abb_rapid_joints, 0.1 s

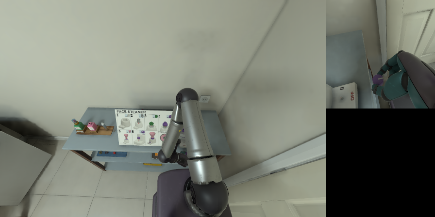R joints -8 71 27 130 91 -73 80, 303 -17 60, 55 -30 -78, -54 -84 -6, 11, tips 16 27 124, 16 62 125, 6 45 63, -10 43 56, -22 42 50. Torso joints 790. Base. Head 0 49. Camera 20 155 873, 66 0 -75, 0 -100 0
MoveAbsJ [-7.6,71.0,26.7,129.9,90.5,-72.6,79.6], vmax, fine, tool0;
g_MoveTo 11.1;
Set_thumb [16.3,27.4,124.2];
Set_index [15.9,62.2,125.3];
Set_middle [6.4,44.9,62.8];
Set_ring [-10.3,42.6,55.6];
Set_little [-22.2,41.9,50.4];
Set_torso [790.0];
Set_base [0.0,0.0,0.0];
Set_head [0.0,48.6];

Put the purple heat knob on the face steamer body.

MoveAbsJ [-5.2,67.7,26.5,125.5,91.8,-72.4,71.0], vmax, fine, tool0;
g_MoveTo 0.0;
Set_thumb [17.8,41.3,120.4];
Set_index [17.4,49.0,121.2];
Set_middle [6.3,44.4,63.1];
Set_ring [-10.5,42.4,55.7];
Set_little [-21.8,41.9,50.3];
Set_base [0.0,0.1,0.0];
Set_head [-0.1,48.7];
